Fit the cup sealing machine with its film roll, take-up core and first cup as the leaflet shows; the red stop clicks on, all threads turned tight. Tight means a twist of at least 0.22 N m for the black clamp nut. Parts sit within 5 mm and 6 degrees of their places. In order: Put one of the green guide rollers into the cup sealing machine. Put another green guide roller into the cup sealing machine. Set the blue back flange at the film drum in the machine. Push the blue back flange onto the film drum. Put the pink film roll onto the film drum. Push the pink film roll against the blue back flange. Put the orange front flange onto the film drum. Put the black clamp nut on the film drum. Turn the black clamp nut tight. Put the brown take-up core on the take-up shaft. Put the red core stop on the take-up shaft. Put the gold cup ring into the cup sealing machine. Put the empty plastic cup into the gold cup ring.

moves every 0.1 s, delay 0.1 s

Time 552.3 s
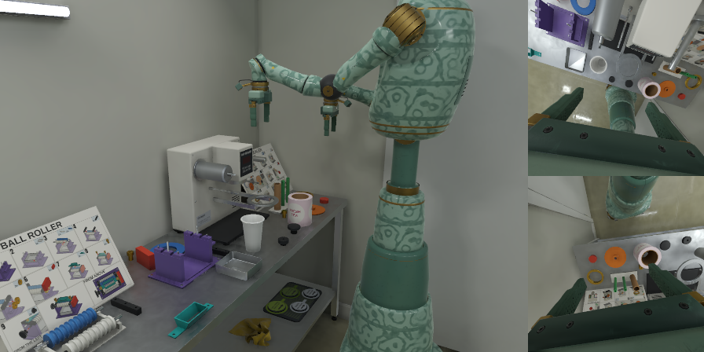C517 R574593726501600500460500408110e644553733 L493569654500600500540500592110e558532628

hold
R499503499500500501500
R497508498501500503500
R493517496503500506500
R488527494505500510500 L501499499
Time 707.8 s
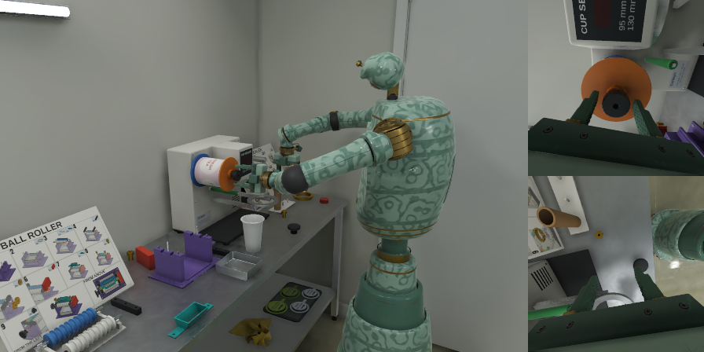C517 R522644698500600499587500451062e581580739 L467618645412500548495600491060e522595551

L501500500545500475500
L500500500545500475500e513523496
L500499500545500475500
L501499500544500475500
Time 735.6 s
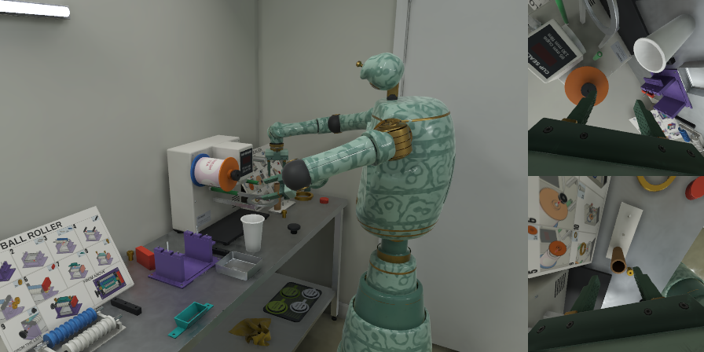C517 R512649738501600498600499502059e583584740 L497628624416539537492559420066e521588538

R500510499 L521514481491496485500
L521513481492496484500
R500501499 L520513482492496484500
L519512484492497486500e499494499
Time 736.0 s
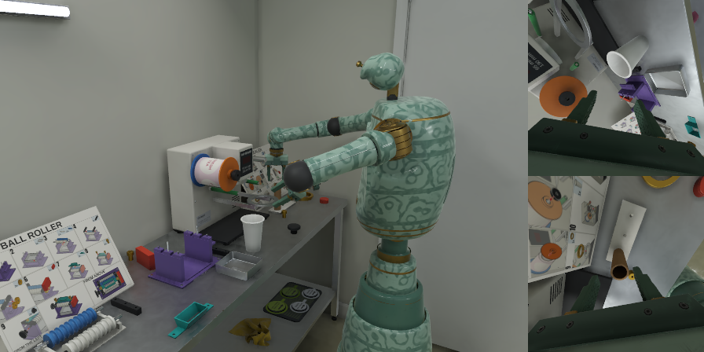C517 R512654738500600499600500501059e583586739 L506634616425561527509549413066e522588535

L516510486493497488500
L512507490495497491500
L508505493497498494500
hold
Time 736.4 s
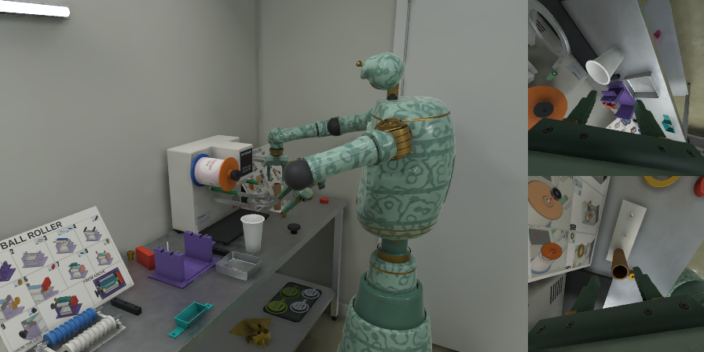C517 R512654738500600499600500501059e583586739 L512638611436575517520538410066e522586534

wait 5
R500499500
hold
hold
hold
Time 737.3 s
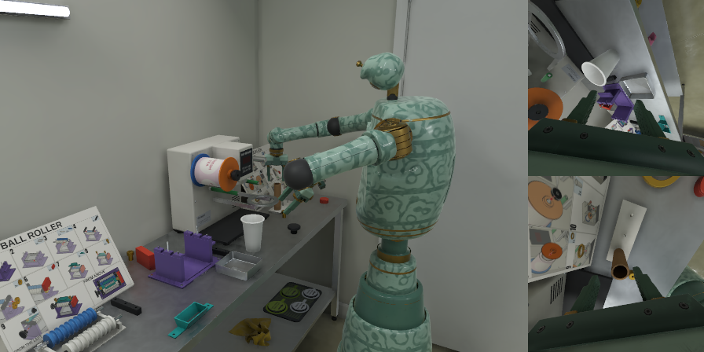C517 R511654738500600499600500501059e583586739 L513639610438577516521537409066e522586534

R501500499500500500497
R501501499
R502502499
R502503499
R503504499501500500497
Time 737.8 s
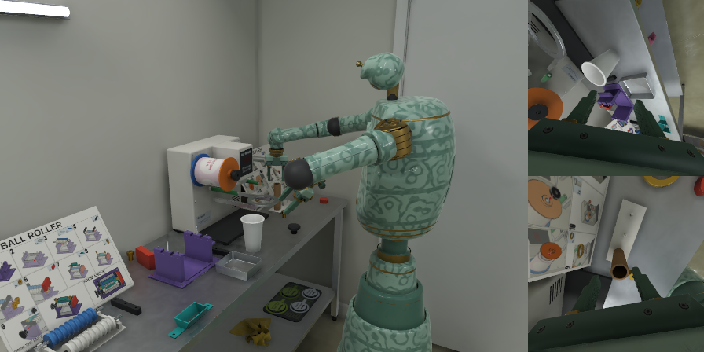C517 R512655738500600499600500501056e583586739 L513639610438577516521537409066e522586534

R503505499
R503505499500500500497
R503505499500500500500
R502504499
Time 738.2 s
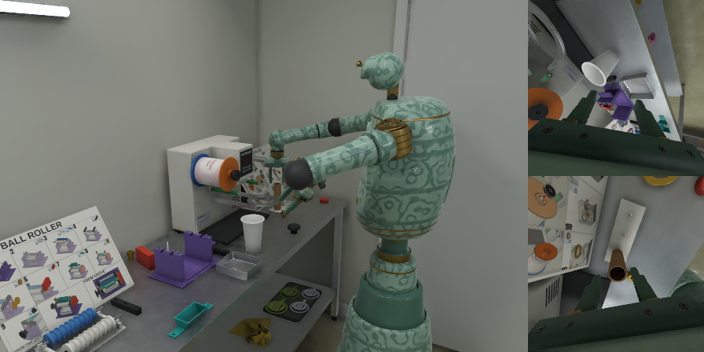C517 R513657738500600500600500501050e584588739 L513639610438577516521537409066e522586534

R501504499
R501505499500500500497
R501505500
R501505500
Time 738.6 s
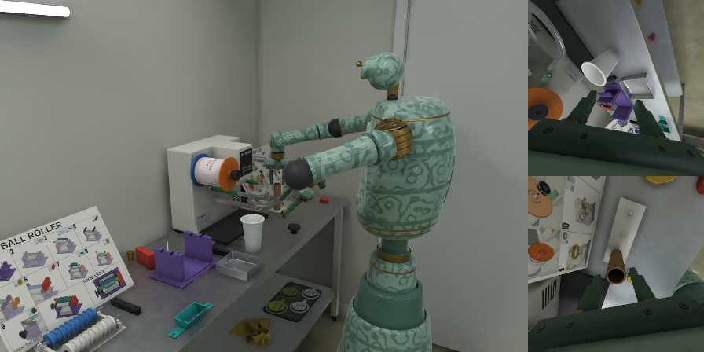C517 R513659737500600500600500501047e584588739 L513639610438577516521537409066e522586534

R500505500
R500505500
R500505500
R500505500500500500497
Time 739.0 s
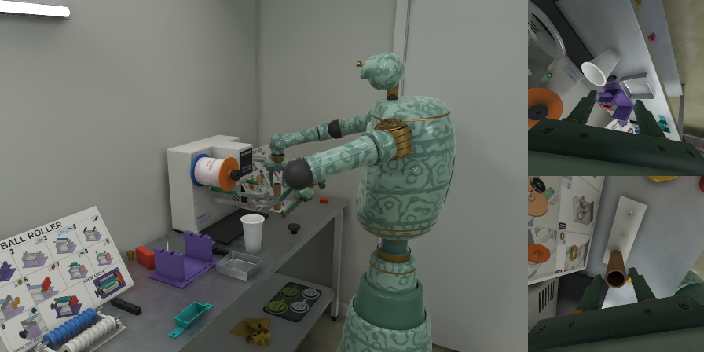C517 R513662737500600500600500501047e583589739 L513639610438577516521537409066e522586534

R501505500
R501505500
R501505500
R500504500
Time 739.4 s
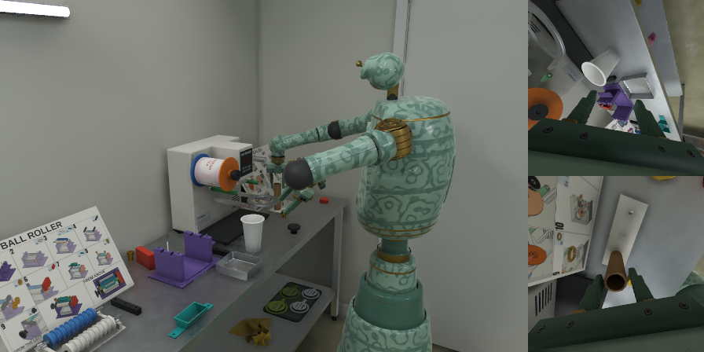C517 R513664738500600500600500501044e583591738 L513639610438577516521537409066e522586534

R500503500
hold
hold
R500500499501500500497
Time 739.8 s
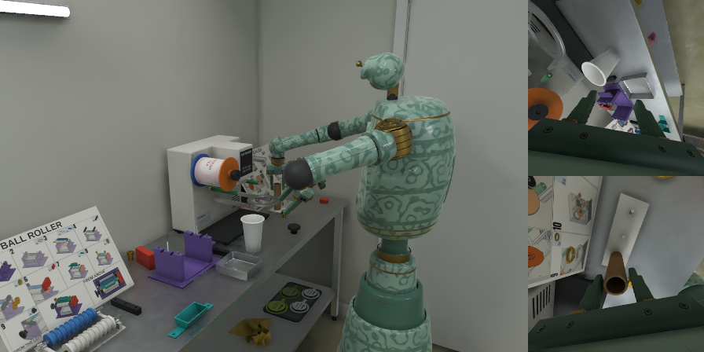C517 R513665738500600500600500501044e583591737 L513639610438577516521537409066e522586534

hold
hold
R501499500500500500497
hold
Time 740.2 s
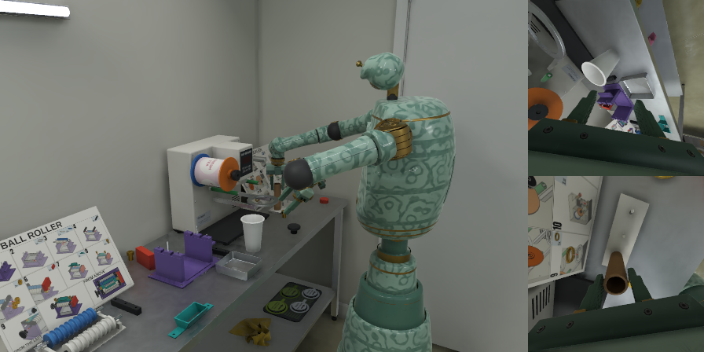C517 R513666737500600501600500501041e583591737 L513639610438577516521537409066e522586534

R500499500500500500497
R500500500
R500500500500500501497
hold
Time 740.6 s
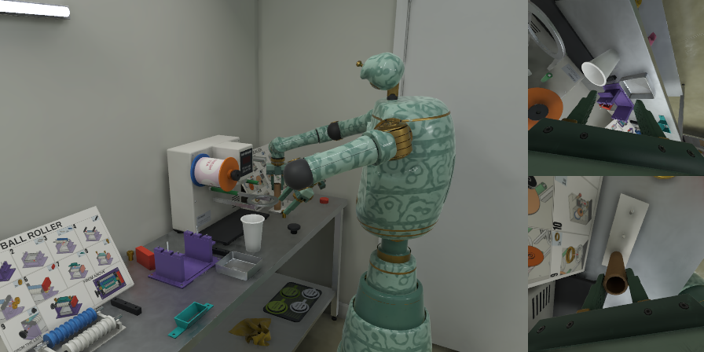C517 R513666737500600501600500501035e583591737 L513639610438577516521537409066e522586534

hold
hold
hold
R501496500
R501490500
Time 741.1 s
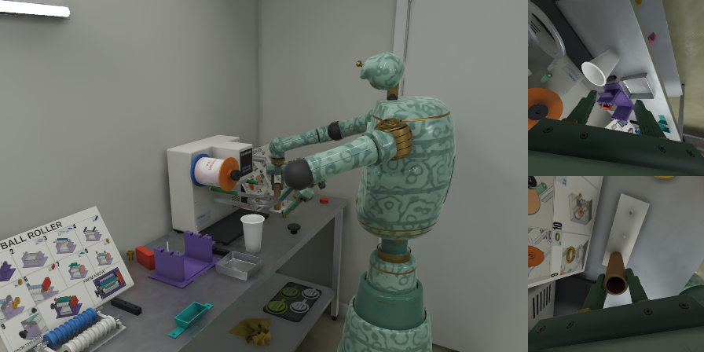C517 R513665737500600501600500501034e583591738 L513639610438577516521537409066e522586534

R500480500
R500471499
R501466497502499501500
R503466495505497502500
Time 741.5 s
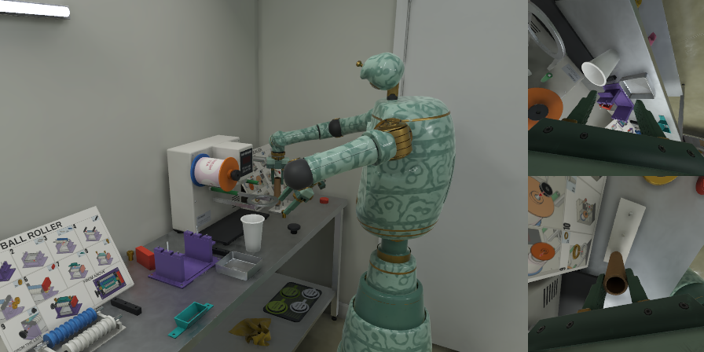C517 R513656737499600501600501501034e584588740 L513639610438577516521537409066e522586534

R505473491508495504500e511484510
R506481488510494506500
R506488485512493507500
R506491484514492508500
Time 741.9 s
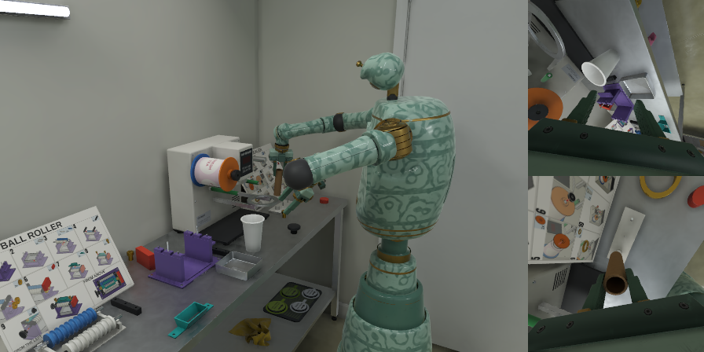C517 R515646733491599513599508509034e589582744 L513639610438577516521537409066e522586534

R507491483515491508500
R507491483514491508500
R507491483514492508500
R507491483514492508500
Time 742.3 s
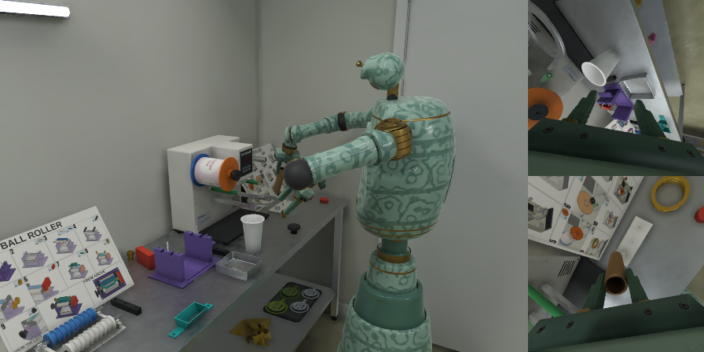C517 R518642726476592532596516525034e592581745 L513639610438577516521537409066e522586534

R506491483514492508500
R507491483514492508500
R507490482515492508500
R507490482515492509500
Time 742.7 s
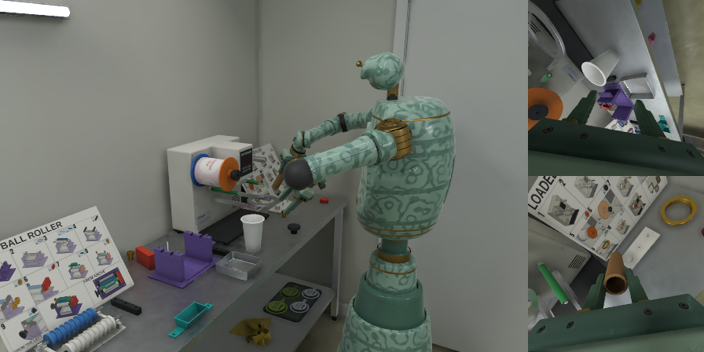C517 R521638719461580546589521540034e592582745 L513639610438577516521537409066e522586534

R506490482514492509500
R506490482514492508500
R507490482515492508500
R507489481515492508500
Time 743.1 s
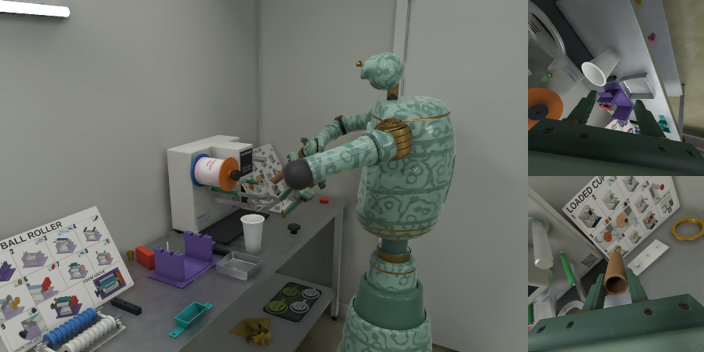C517 R523634712445563555581522555034e589586743 L513639610438577516521537409066e522586534

R507489481515492508500
R507489481515492508500
R507489481514492509500
R507489481514492509500
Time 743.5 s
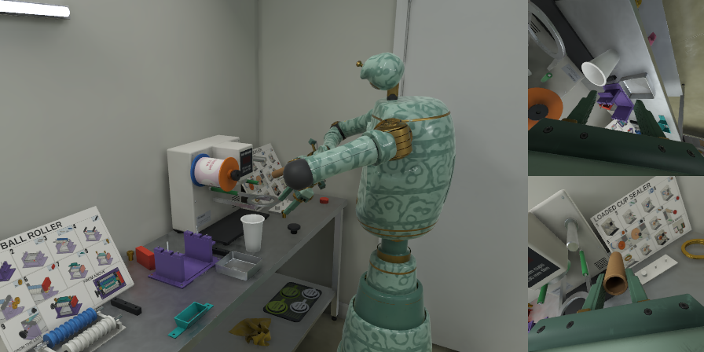C517 R526629703432543559570518569034e586592739 L513639610438577516521537409066e522586534

R507489480515492509500
R507489480515492508500e502523489
R508489479515492508500e503522490
R507489481515492509500e502517491
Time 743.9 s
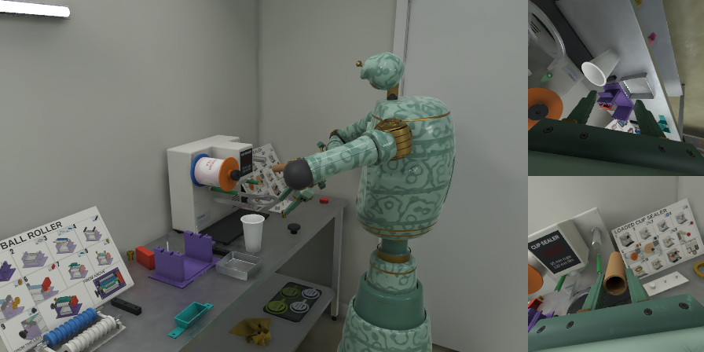C517 R529625695420521556559510580034e586601735 L513639610438577516521537409066e522586534

R503490484513493508500e498508494
R498492489511494506500e495500497
R492494496508496505500e492492501
R487497503505497503500e493488503
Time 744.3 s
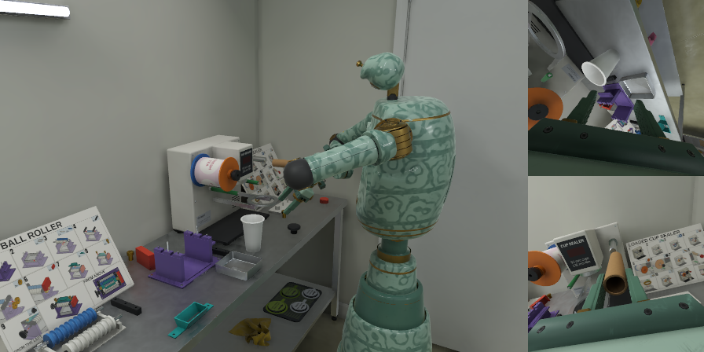C517 R530621689414503550550501586034e585605732 L513639610438577516521537409066e522586534

R487498505e496489504
R491499505e498493503
R496499503
hold
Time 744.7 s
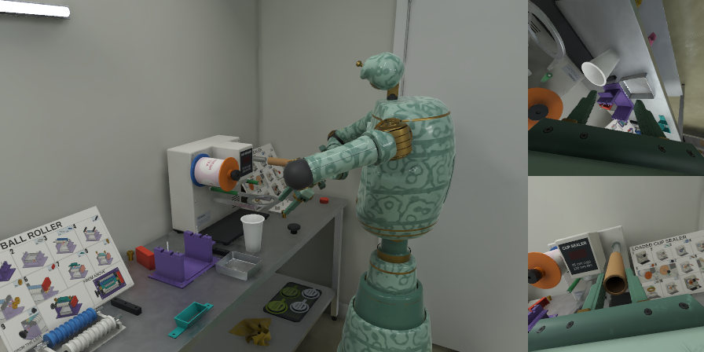C517 R525620691413500549549500587034e583601733 L513639610438577516521537409066e522586534

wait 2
R500500500
hold
R499499500e503502500
R498499501e503503500
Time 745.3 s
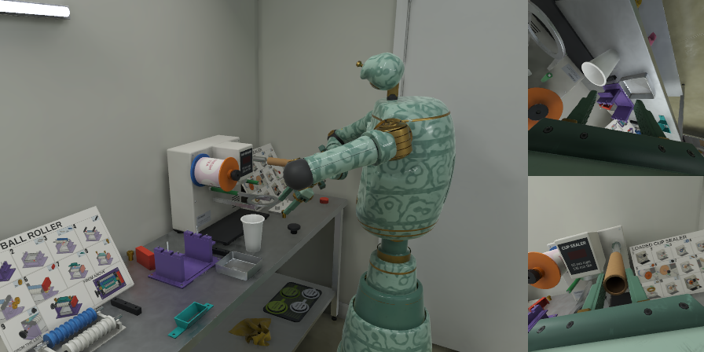C517 R525620691413500549549500587034e583600733 L513639610438577516521537409066e522586534

R497500502500500501500e502501501
R496500503e500499500
R496499503e498496499
R496499502
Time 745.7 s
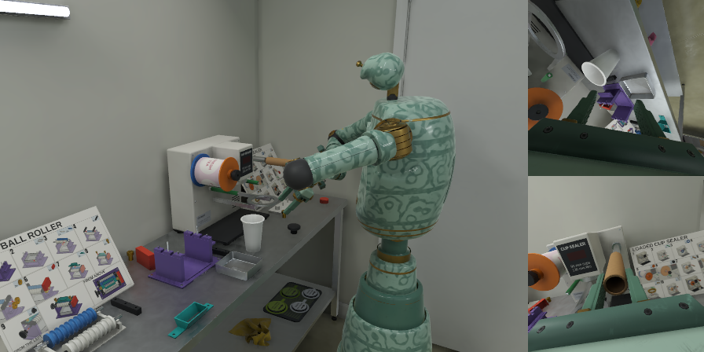C517 R523620692413499549549500587034e584601733 L513639610438577516521537409066e522586534

R496499502
R496499503
R496500503
R497500502
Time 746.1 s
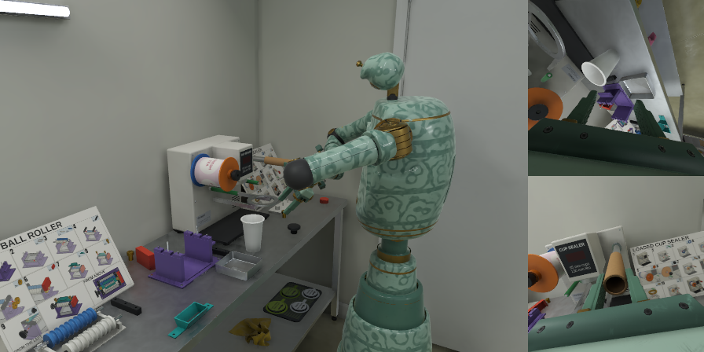C517 R521620693413499549549500587034e583599734 L513639610438577516521537409066e522586534

R498499501
R498499501
hold
hold
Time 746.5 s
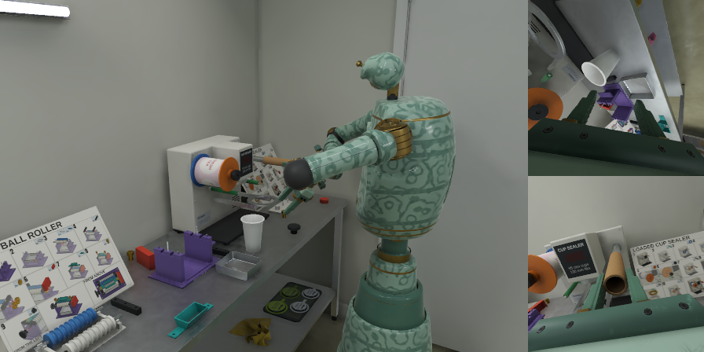C517 R520620694413500549549500587034e582598734 L513639610438577516521537409066e522586534

hold
R497500502
R492500505
R483499510
R475499514
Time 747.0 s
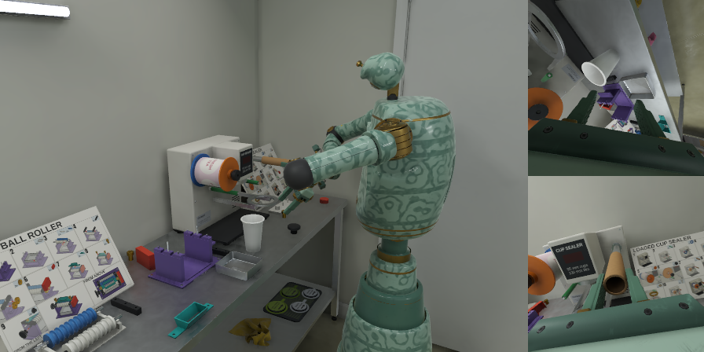C517 R517620695413500549549500587034e582596734 L513639610438577516521537409066e522586534

R468499518
R465499520e486475499
R464499521e486476497
R465499520e488480496
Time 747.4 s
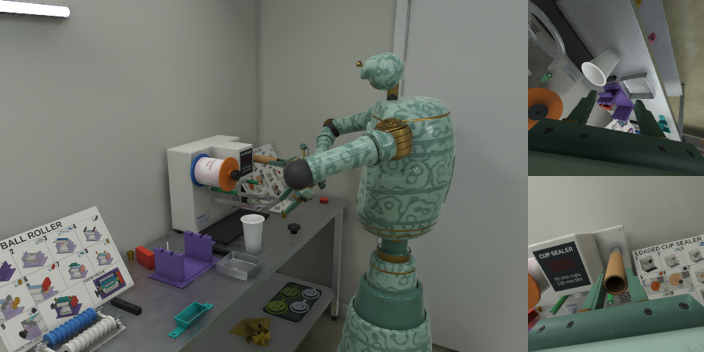C517 R503620703413499549549500587034e577588735 L513639610438577516521537409066e522586534

R469499518e490483496
R474499515
R481499511
R487500507
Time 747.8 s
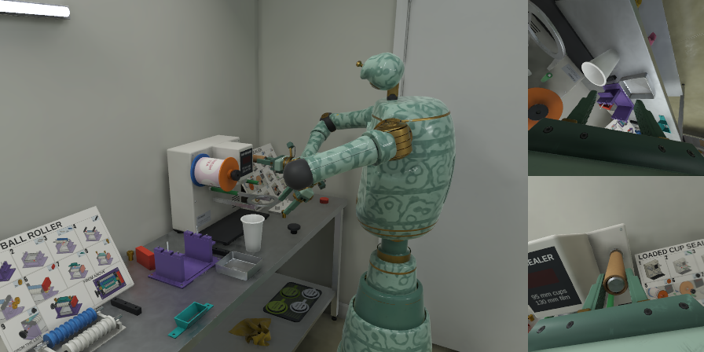C517 R491620711413499549549500587034e573580733 L513639610438577516521537409066e522586534

R493500503
R497499501
R499499500
hold
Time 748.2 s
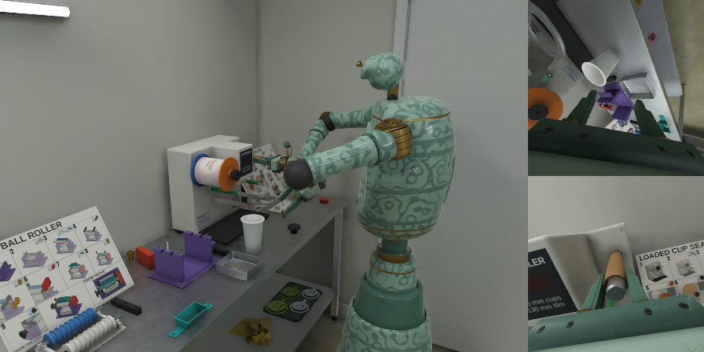C517 R488620712413500549549500587034e572579732 L513639610438577516521537409066e522586534

hold
R500500500
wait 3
R500500500500500500516
hold
hold
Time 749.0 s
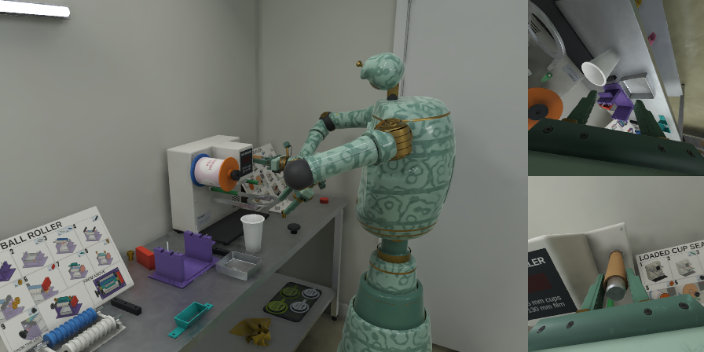C517 R488620712413499549549500587050e572579732 L513639610438577516521537409066e522586534

hold
R502499499
R504499497
R510499494
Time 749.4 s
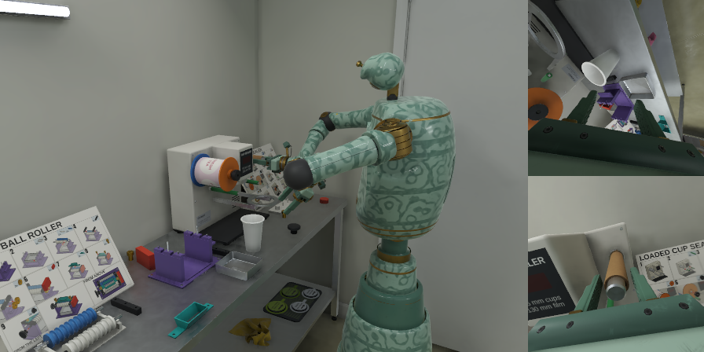C517 R488620712413499549549500587050e572579732 L513639610438577516521537409066e522586534

R520499489
R529501486
R535502487499501499500
R536506492496503498500e514514507
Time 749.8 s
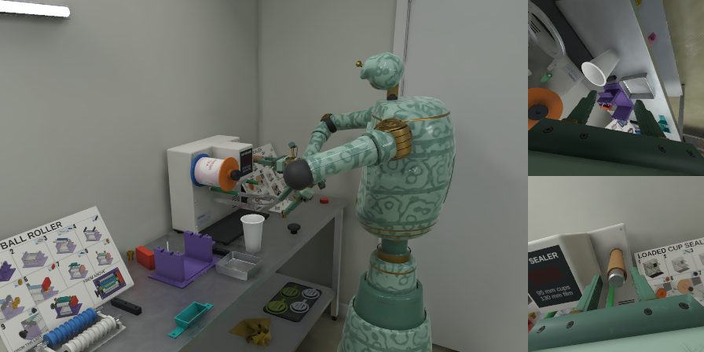C517 R496620708413500549549500587050e575582734 L513639610438577516521537409066e522586534

R533511503492505496500e516511509
R530515513489506494500e520507512
R527518521487508493500e523503514
R525519525486509492500e523498514
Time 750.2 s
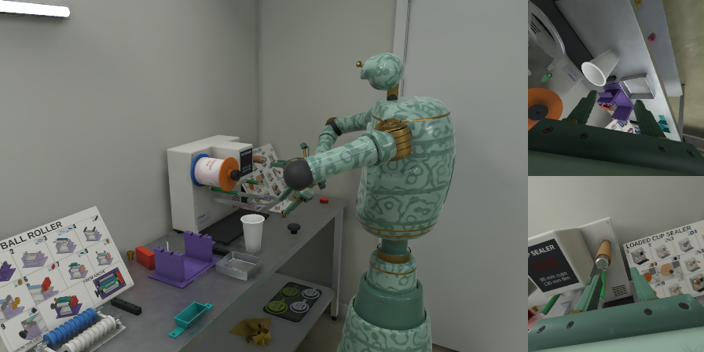C517 R510625708416511553554506584050e582587738 L513639610438577516521537409066e522586534

R524520527486508491500
R524520526486508491503
R525520526486508492500
R525520526485508492506
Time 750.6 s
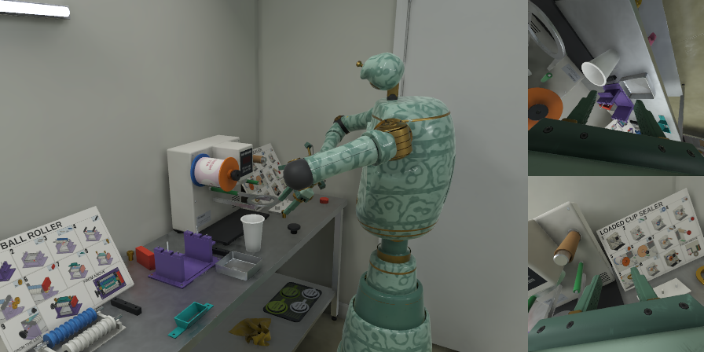C517 R520633719426532559565515574053e592585745 L513639610438577516521537409066e522586534

R525519526485508491500
R525519525485509491505
R525519525486509491500
R525519525486508491505
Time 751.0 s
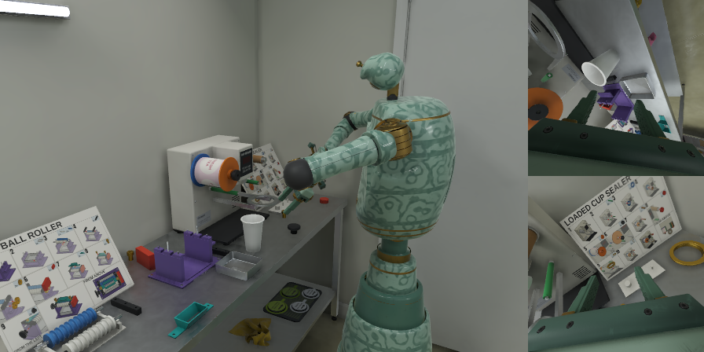C517 R531642730438553558576521562064e604581750 L513639610438577516521537409066e522586534

R525519524485508491500
R525519524485508492505
R525518524486508492500
R525518524486508491500
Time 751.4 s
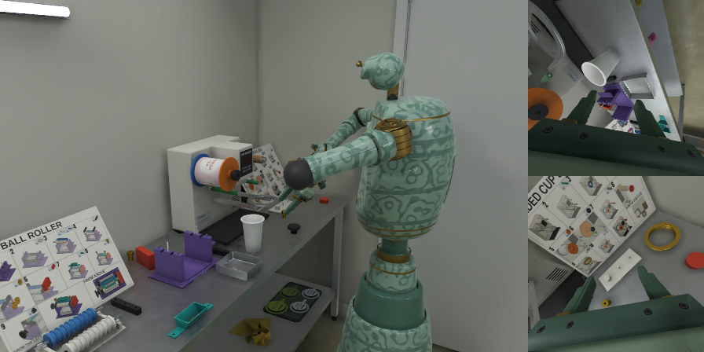C517 R541650740453572551585522547074e617577753 L513639610438577516521537409066e522586534

R526518523485508491500
R526518523485508491500
R526518523485508491500
R525518523486508491500
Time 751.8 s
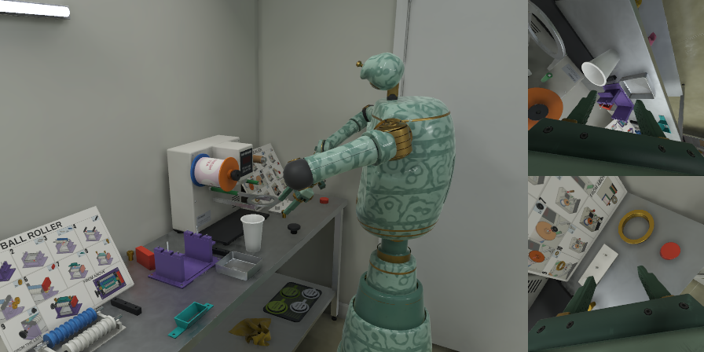C517 R553659752471588537594518530074e628573753 L513639610438577516521537409066e522586534

R525518523486508491500
R526517522485508492500
R526516522485508492500
R525516522486508492500
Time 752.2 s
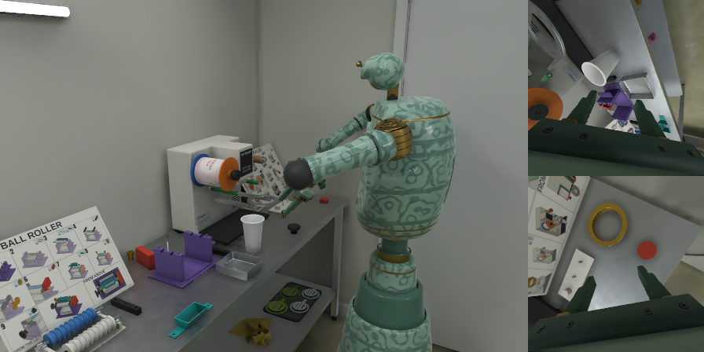C517 R563666760484596522598512517074e631573753 L513639610438577516521537409066e522586534

R523518520487507492500
R520520517489506493500
R515522513491505495500
R509524508494503496500e481506500
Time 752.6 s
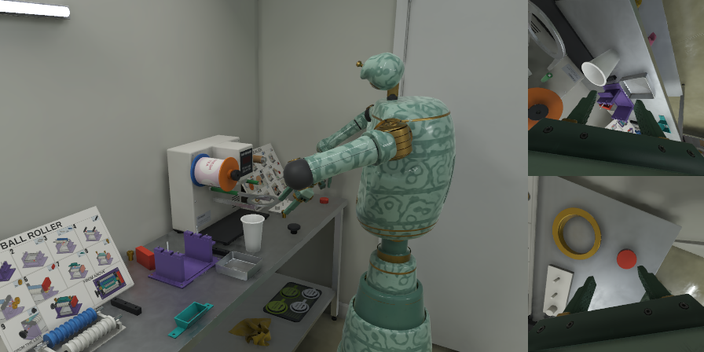C517 R572673769497600505600503505074e630574753 L513639610438577516521537409066e522586534

R504524503
R501520501
R502515499
R500508500
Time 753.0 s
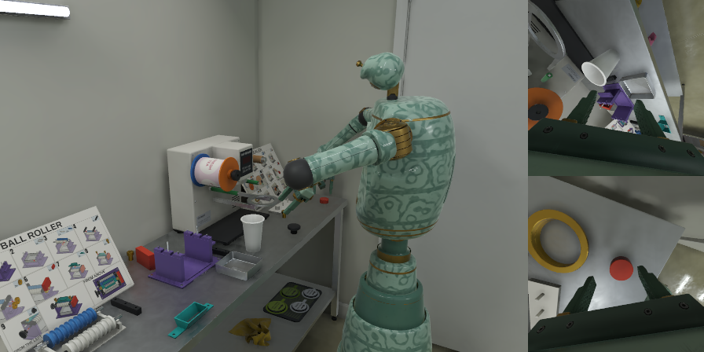C517 R575683771500600499600500502074e622577753 L513639610438577516521537409066e522586534

hold
R500500500
hold
hold
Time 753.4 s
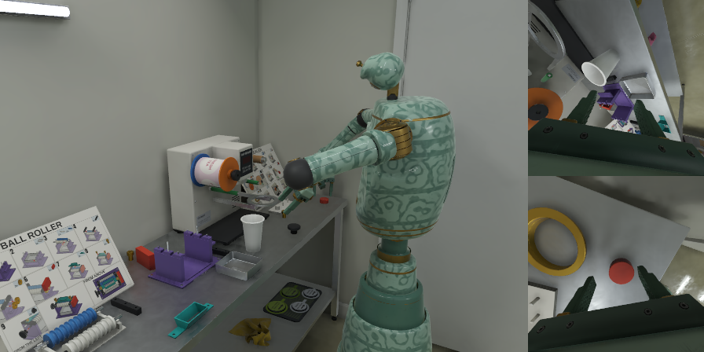C517 R575686771500600499600500502074e621579753 L513639610438577516521537409066e522586534

R500500500500500500497
R501501499
R502502499500500500497
R503503498
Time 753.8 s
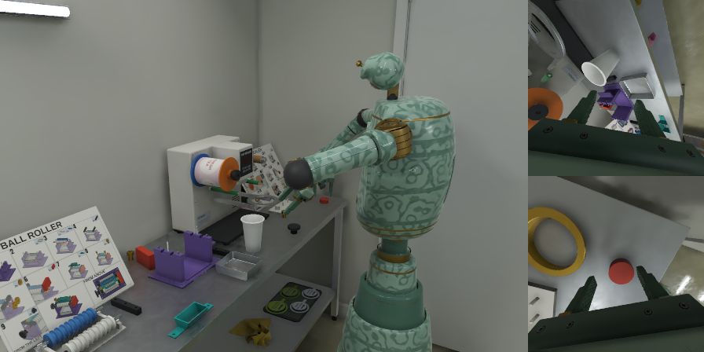C517 R575686771500600499600500502068e621579753 L513639610438577516521537409066e522586534

R503504498500501500497
R503504498
R503504498500500500497
R503504498
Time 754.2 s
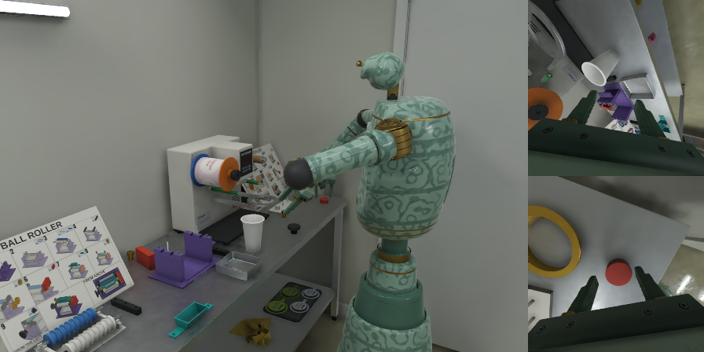C517 R576688770500600499600500501062e621579753 L513639610438577516521537409066e522586534

R503504498501500500500
R502505499
R501505499500500500496
R501505499
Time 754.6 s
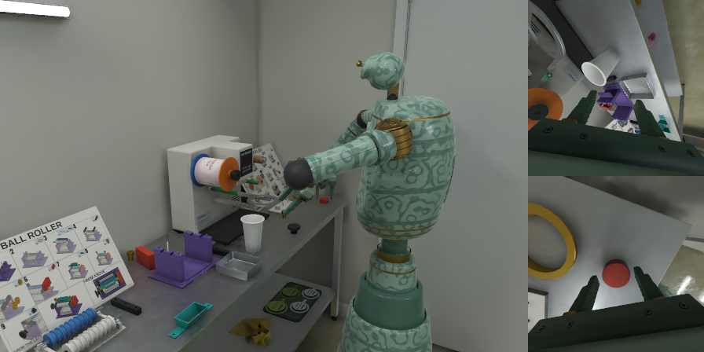C517 R577690770500600500600500501058e621580752 L513639610438577516521537409066e522586534

R501505500500500500497
R500505500
R500505500
R500504500
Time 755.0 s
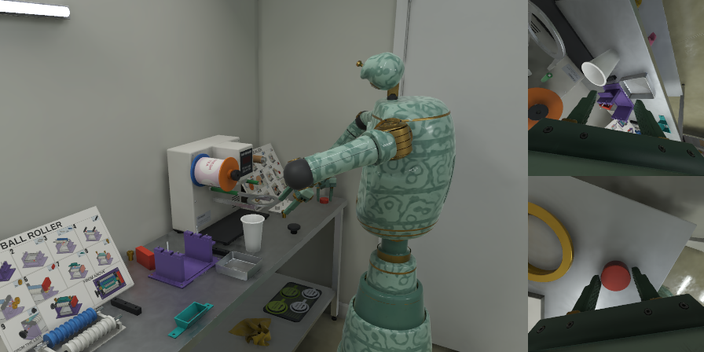C517 R577692770500600500600500501055e620581752 L513639610438577516521537409066e522586534

hold
R500501499
R500500499500500501460
R500500500500500500460
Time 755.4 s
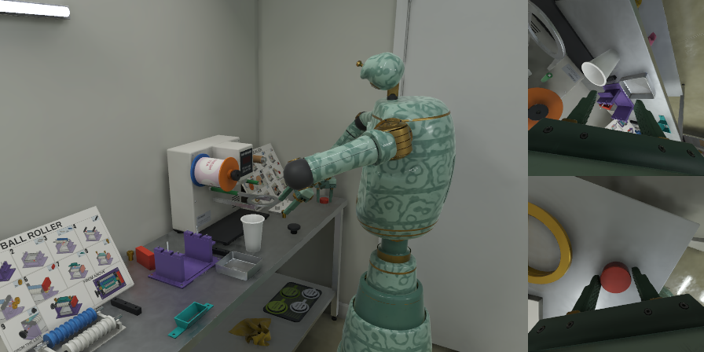C517 R577693770500600500600500501052e619582752 L513639610438577516521537409066e522586534

R500499500500500500490
R500499500500500500490
R500499500500500500490
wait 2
R501496499
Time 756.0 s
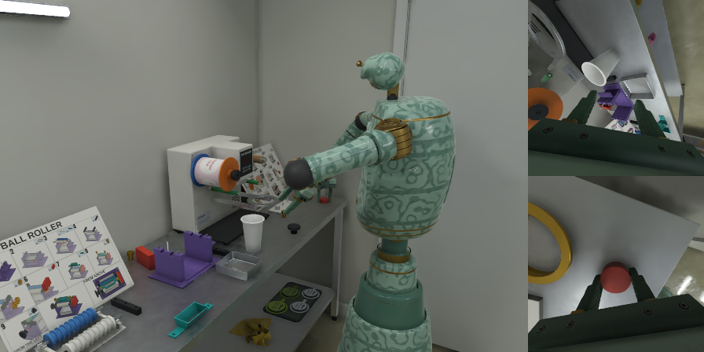C517 R577693770500600500600500501047e619582752 L513639610438577516521537409066e522586534

R501490499
R501479500
R500470500500500501500
R496463496501500503500
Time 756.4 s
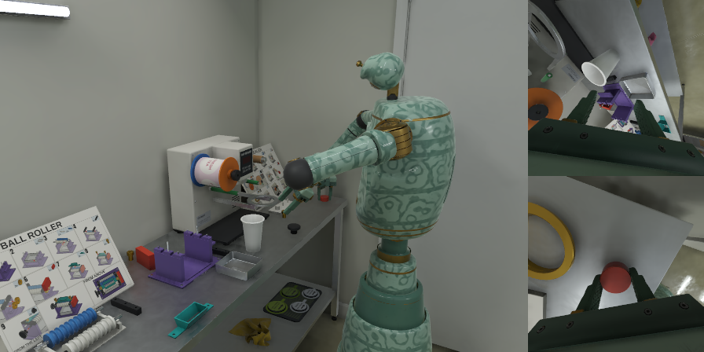C517 R577689770500600500600500501047e622579753 L513639610438577516521537409066e522586534

R492461492503500504500
R485464485505500508500
R478470478506500512500
R473475473508500515500
